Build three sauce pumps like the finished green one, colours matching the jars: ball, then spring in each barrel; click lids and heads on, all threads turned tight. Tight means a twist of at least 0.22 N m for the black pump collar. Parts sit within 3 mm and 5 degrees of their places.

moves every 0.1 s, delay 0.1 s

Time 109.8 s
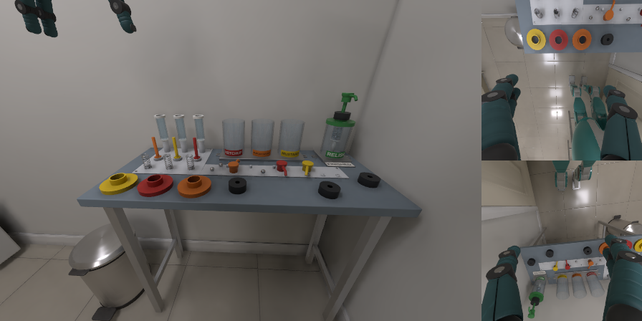C527 R532475286500600500401500510126t500425646i512574647m488574647e601434262 L437480329499600501599501490126t500575645i512426647m488426647e391434272 E506527

hold
B501501501
B505504503
B510509505
B514514508
B519518511
B523522514
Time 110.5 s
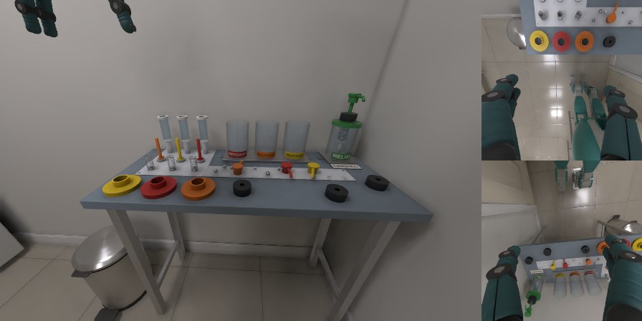C527 R532475286500600500401499510126t500425646i512574647m488574647e601434262 L437480329499600501599501490126t500575645i512426647m488426647e391434272 E506527

B527525515
B530529517
B533532519
B536534521
B538536523
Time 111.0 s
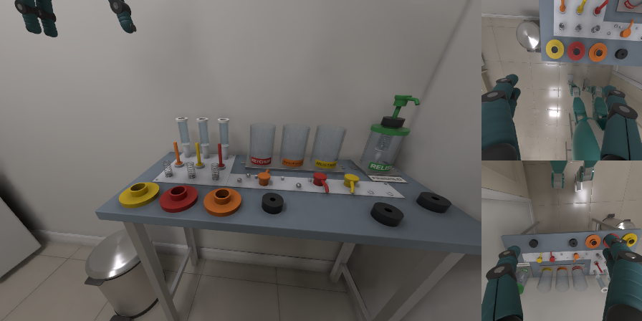C527 R532475286500600500401500510126t500425646i512574647m488574647e601434262 L437480329499600501599501490126t500575645i512426647m488426647e391434272 E506527

B539538523
B540539523
B540539523
B540539524
B539538524
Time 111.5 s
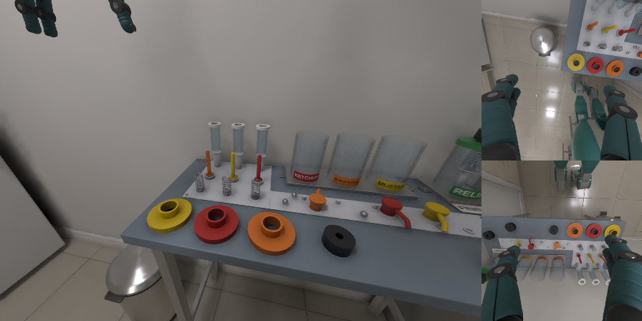C527 R532475286500600500401500510126t500425646i512574647m488574647e601434262 L437480329499600501599501490126t500575645i512426647m488426647e391434272 E506527

B538537523
B537536522
B535533520
B532531518
B529528517
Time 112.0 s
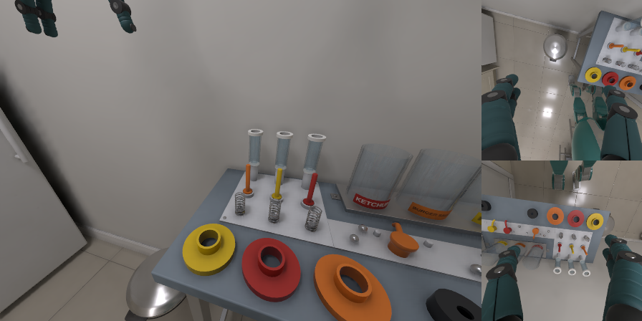C527 R532475286500600500401500510126t500425646i512574647m488574647e602434262 L437480329500600501599501490126t500575645i512426647m488426647e391434272 E506527

B525524515
B521520512
B517516509
B513511507
B508507505
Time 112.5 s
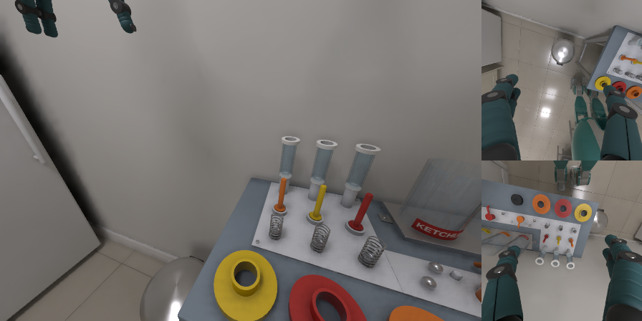C527 R532475286500600500401500510126t500425646i512574647m488574647e602434262 L437480329500600501599501490126t500575645i512426647m488426647e391434272 E506527

hold
hold
hold
hold
hold
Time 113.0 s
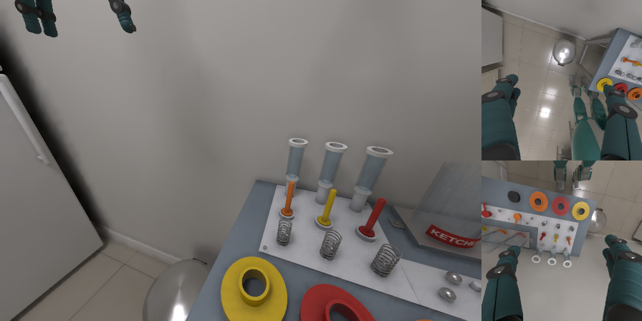C527 R532475286500600500401500510126t500425646i512574647m488574647e601434262 L437480329499600501599501490126t500575645i512426647m488426647e391434272 E506527

hold
hold
hold
E498500
E483499
E454498
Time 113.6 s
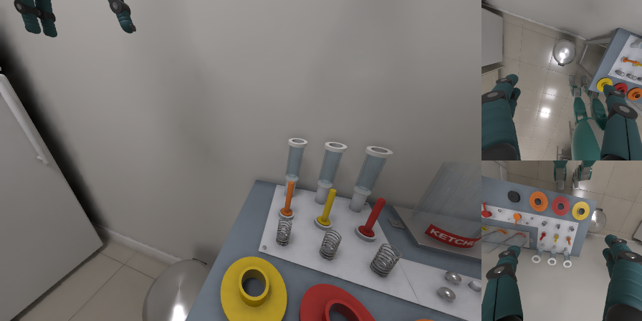C527 R532475286500600500400500510126t500425646i512574647m488574647e601434263 L437480329499600501600501490126t500575645i512426647m488426647e391434272 E506527

E419496
E389494
E371493
E368493
E382494
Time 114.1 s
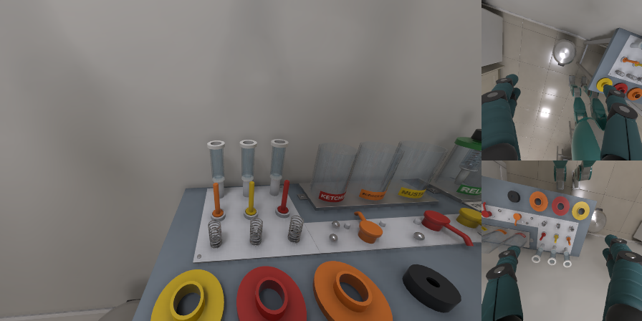C525 R500476294500600500408500462126t500425646i512574647m488574647e572434306 L396480287499600500592501538126t500575645i512426647m488426647e382435215 E478525

E410496
E446497
hold
hold
hold
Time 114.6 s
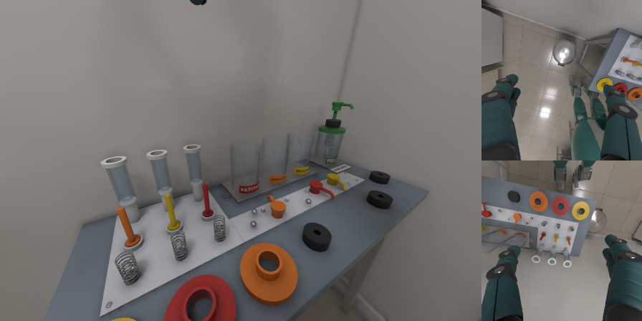C524 R474476289500600500429500430126t500425646i512574647m488574647e537435328 L380481243499600500571501570126t500575645i512426647m488426647e395435171 E456524

hold
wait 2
R502498504t500505500i500495500m500495500
R505498509t500512500i500488500m500488500
R508504514t500511500i500489500m500489500
R511512518t500509499i500490499m500490499
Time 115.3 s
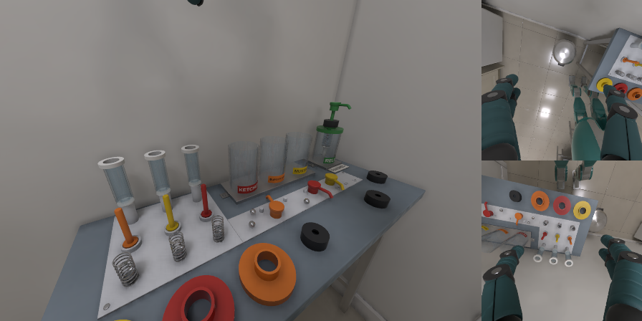C524 R476476291500600500429500429114t500434646i512565647m488565647e538435328 L380481243499600500571501571126t500575645i512426647m488426647e396435171 E455524

R513520521500501500500t500507499i500490499m500490499
R515527522t500506500i500489500m500489500
R516532522500501500500t500506500i500488500m500488500
R516534521500501500500t500507500i500487500m500487500
R516536519t500508500i500488500m500488500
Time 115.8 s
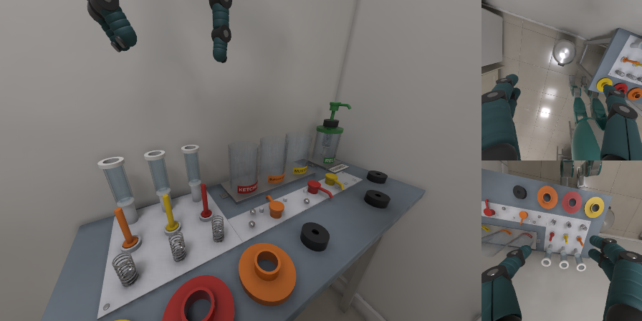C524 R483489303500600500428499430087t500444646i512548647m488548647e549443332 L380481243499600500571501571126t500575645i512426647m488426647e396435171 E455524

R516538517500501500500t500508500i500488500m500488500e523514503
R515540514t500509500i500488500m500488500e521513502
R514541513500501500500t500509500i500488500m500488500
R514541511t500509500i500488500m500488500
R514541510501501500500t500511500i500489500m500489500
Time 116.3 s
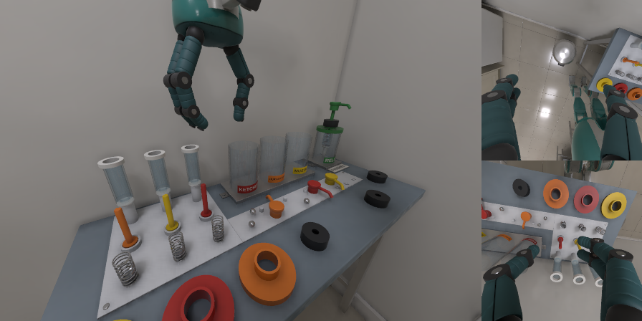C524 R491510311500600500427499432055t500457646i512530647m488530647e562451334 L380481243499600500571501571126t500575645i512426647m488426647e395435171 E455524

R514542509t500512500i500495500m500495500
R514541509500501500500t500512500i500496500m500496500
R514542508t500512500
R514542508500501500500t500508498i500491498m500491498
R514542507500501500500t500503500i500499500m500499500e508513499
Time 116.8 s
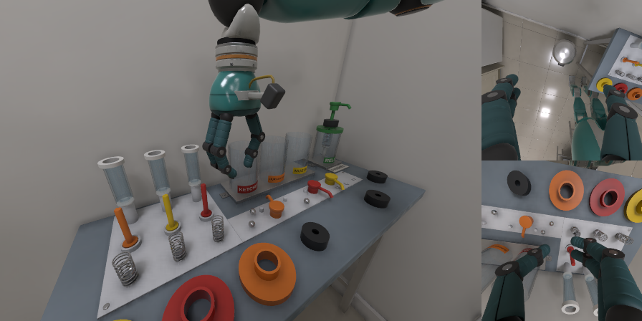C524 R498533316500600500426500433029t500475646i512521647m488521647e569460335 L380481243499600500571501571126t500575645i512426647m488426647e395435171 E455524

R513541506500501500500t500508498i500495499m500495499
R512539505500501500500t500501501i500503501m500503501
R511536504500501500500
R508528503
R506521503
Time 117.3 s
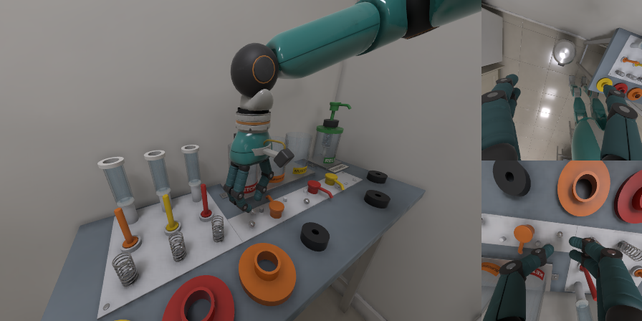C524 R505554319500600499425500434024t500479645i512520647m488520647e573468335 L380481243499600500571501571126t500575645i512426647m488426647e396435171 E455524

R504514502501501500500
R502510500
R500507500500500500500
R500505500
hold
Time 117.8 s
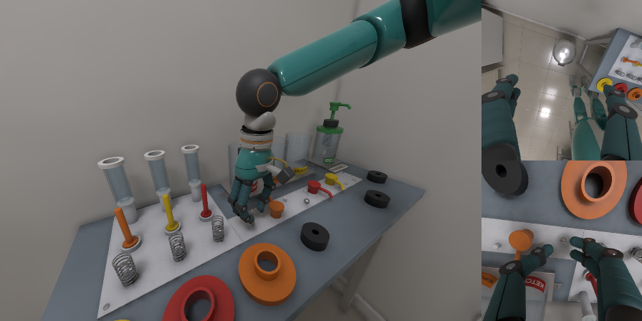C524 R506561319500600500424500434025t500478646i512520647m488520647e573472334 L380481243499600500571501571126t500575645i512426647m488426647e396435171 E455524

R500501500
hold
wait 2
R499509501t500503499i500498499m500498499
R499517502t500506498i500495499m500495499
R499519502t500502500i500498500m500498500
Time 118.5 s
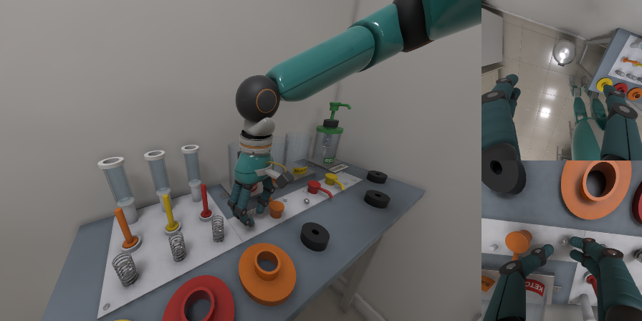C524 R506564320500600500424500434023t500480645i512519646m488519646e573473335 L380481243499600500571501571126t500575645i512426647m488426647e396435171 E455524

R499516501t500504499i500497499m500497499
R500510500t500498501i500502501m500502501
hold
Rt500497501
Rt500503500i500496500m500497500
R500501500t500505500i500495500m500495500
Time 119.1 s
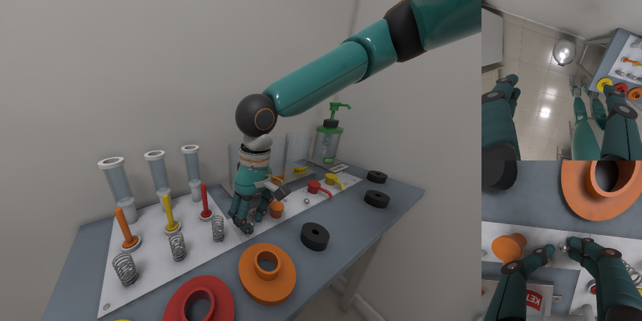C524 R506569320500600500424500434020t500481645i512518647m488518647e571477335 L380481243499600500571501571126t500575645i512426647m488426647e396435171 E455524

Ri500495500m500495500
Rt500504500i500495500m500495500
Rt500504500i500495500m500495500
Rt500505500i500495500m500495500
Rt500499500i500500499m500495500
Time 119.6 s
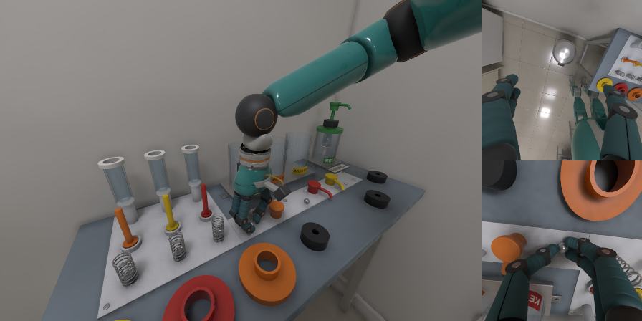C524 R506569320500600500424500434009t500486645i512513647m488512647e571477335 L380481243499600500571501571126t500575645i512426647m488426647e396435171 E455524

Rt500502499i500498499m500499499
Rt500506497i500495498m500497498
Rt500510496i500492497m500495497
Rt500510496i500492497m500494497
Ri500491497m500494498
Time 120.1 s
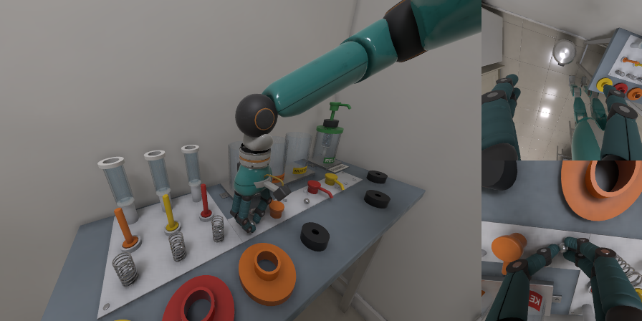C524 R506569320500600500424500434006t500488645i512512646m488509646e571477335 L380481243499600500571501571126t500575645i512426647m488426647e396435171 E455524

hold
hold
R500495500t500507497i500493498m500496499
R500489500t500506498i500494498m500497499
R496482500500498500500t500505498i500495498m500498499
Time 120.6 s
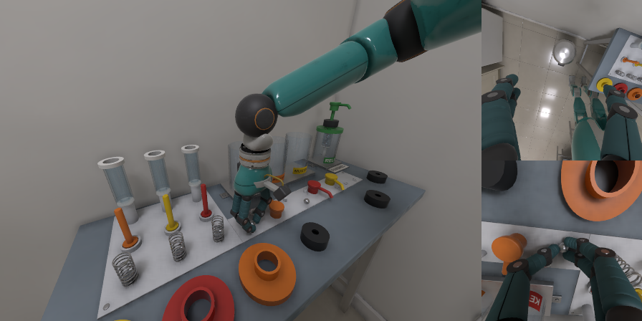C524 R506568320500600500424500434005t500488645i512512647m488509646e571477335 L380481243499600500571501571126t500575645i512426647m488426647e396435171 E455524

R491476501500495500500
R482468504500492500500t500504498m500498499e490484503
R474461506500490500500t500504499i500496499e483482503
R467460508500489500500m500499500
R462461510500489500500
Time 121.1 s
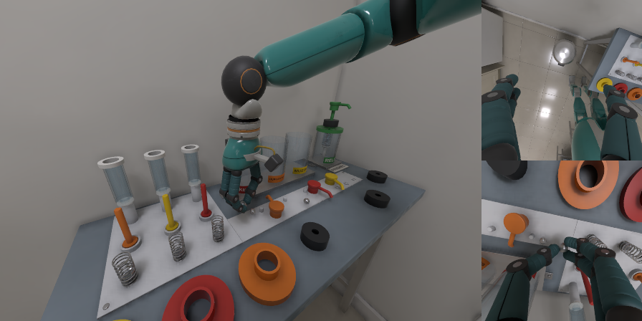C524 R499554321500600500432500427006t500488645i512512647m488509646e568470336 L380481243499600500571501571126t500575645i512426647m488426647e395435171 E455524

R459466510500489500500i500495498
R457468512500489500500
R455470513500488500500t500503498m500498499
R455472513500488500500
R454474514500489500500
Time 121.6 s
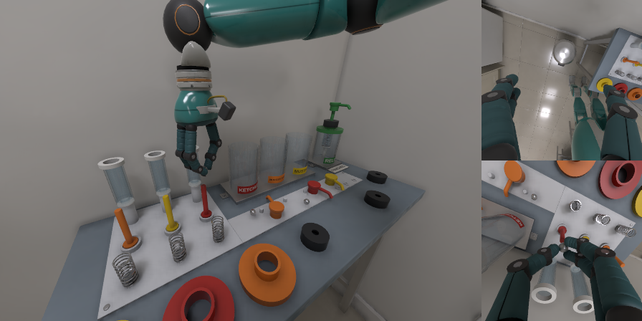C524 R477535327500600500449500414006t500488645i512512647m488510646e550466336 L380481243499600500571501571126t500575645i512426647m488426647e396435171 E455524

R453477514500489500500
R457484513501490500500e459494491
R463491511501492500500
R476500508
R488506505t500504499i500496499m500499500
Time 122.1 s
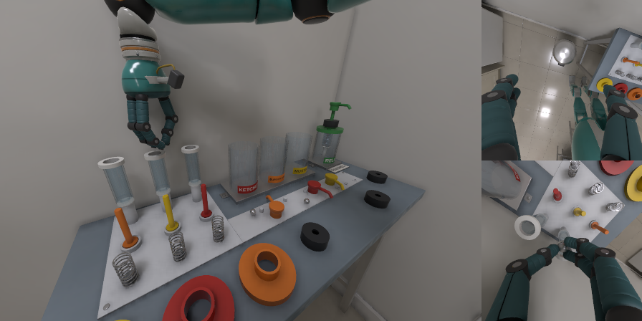C524 R454525334501600500466500406006t500487645i512512647m488509646e528463332 L380481243499600500571501571126t500575645i512426647m488426647e396435171 E455524

R496509503
R499507501500500501500
R500504500
hold
R501501500
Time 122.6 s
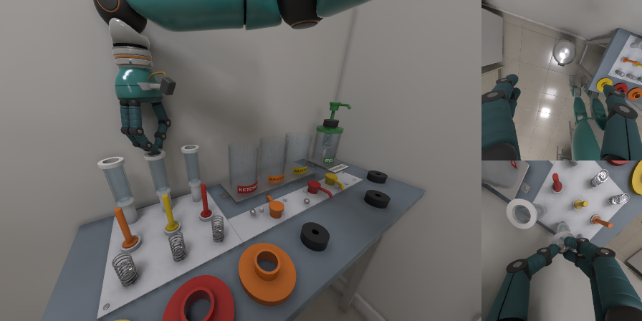C524 R450528335500600500467500406006t500488645i512512647m488510646e525465331 L380481243499600500571501571126t500575645i512426647m488426647e396435171 E455524

hold
R500501500
hold
hold
R500501499
R500502498t500502499i500496498
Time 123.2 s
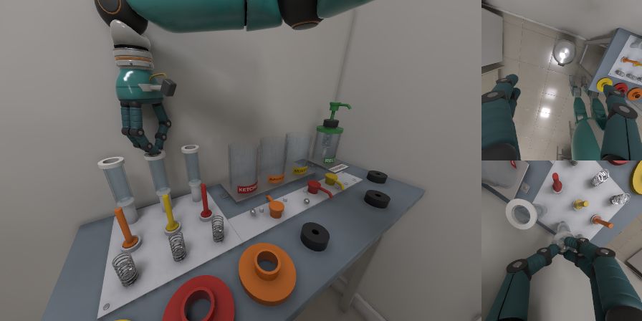C524 R450528335500600500467500406006t500488645i512512647m488510647e525466331 L380481243499600500571501571126t500575645i512426647m488426647e396435171 E455524

Rt500501500i500499500m500499500
Rt500499500i500501500m500501500
Rt500498500i500503500m500503500
Rt500497500i500504500m500504500
Rt500496500i500504500m500505500
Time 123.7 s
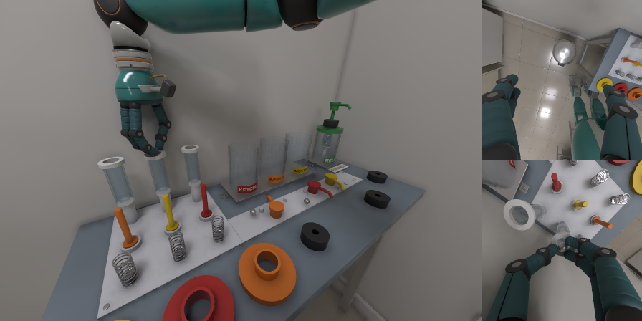C524 R450529335500600500467500406010t500486646i512514647m488511647e525466331 L380481243499600500571501571126t500575645i512426647m488426647e396435171 E455524

Rt500494500i500507500m500509500
Rt500495500i500505500
hold
hold
Rt500499500
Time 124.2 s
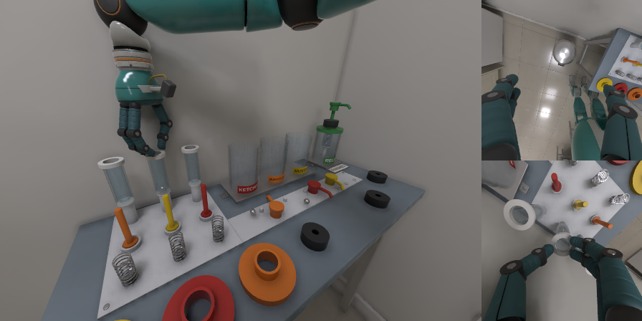C524 R450529335500600500467500406024t500479646i512520647m488520647e525466331 L380481243499600500571501571126t500575645i512426647m488426647e396435171 E455524

hold
R500499500
R500495500
R502490500
R509487500
R518487501
R531491502
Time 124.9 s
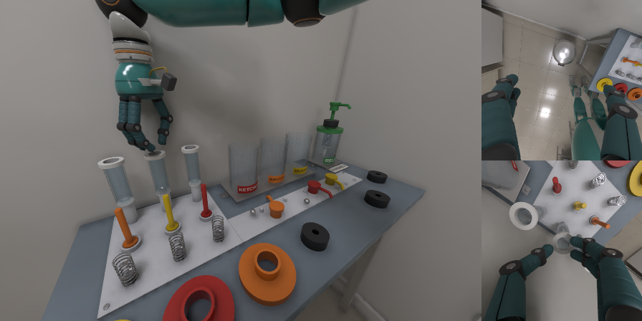C524 R452525335500600500467500406025t500478646i512521647m488521647e527464332 L380481243499600500571501571126t500575645i512426647m488426647e396435171 E455524

R544497503
R551504502e550494508
R553508502
R553511502
R553514502
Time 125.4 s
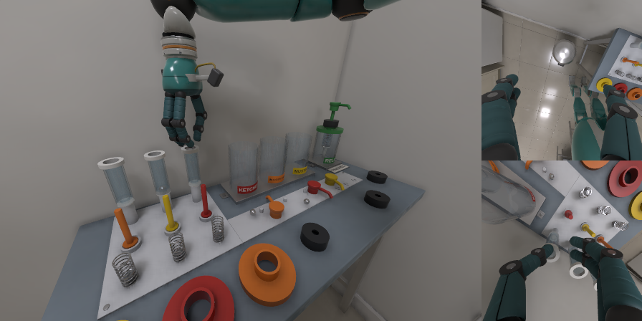C524 R474525336499600500467500406025t500478646i512521647m488521647e550461336 L380481243499600500571501571126t500575645i512426647m488426647e396435171 E455524

R552515502
R551515502
R551516501
R551517501
R551519502
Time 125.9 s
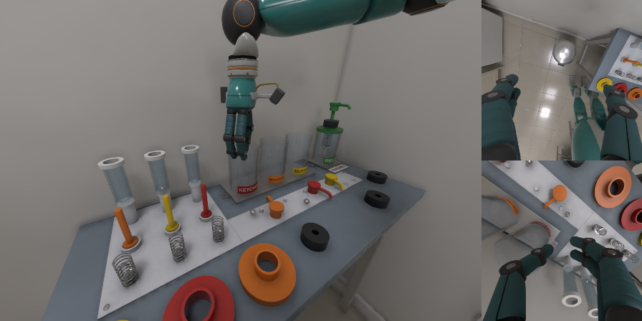C524 R502533337499600500467500406025t500478646i512521647m488521647e576460333 L380481243499600500571501571126t500575645i512426647m488426647e396435171 E455524

R550520503
R549522503
R548523503
R547527504
R542529505
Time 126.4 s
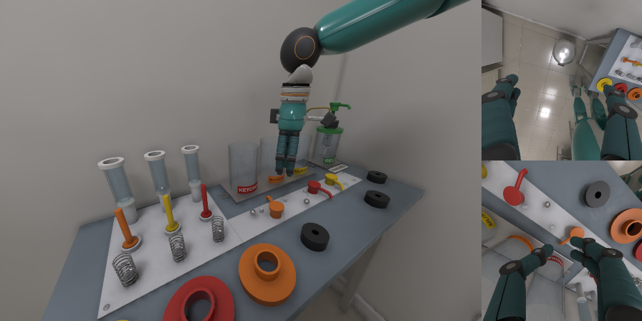C524 R529544338500600500467500406025t500478646i512521647m488521647e596455323 L380481243499600500571501571126t500575645i512426647m488426647e396435171 E455524

R533530504500499499500
R522527505
R512521503
R505514501
R502508501
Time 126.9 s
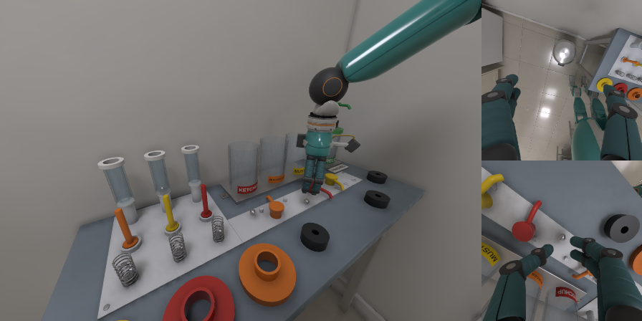C524 R545558341500600500468500405025t500478646i512521647m488521647e601455320 L380481243499600500571501571126t500575645i512426647m488426647e396435171 E455524

R500505501
R499503500
R500502500
R500501500
hold
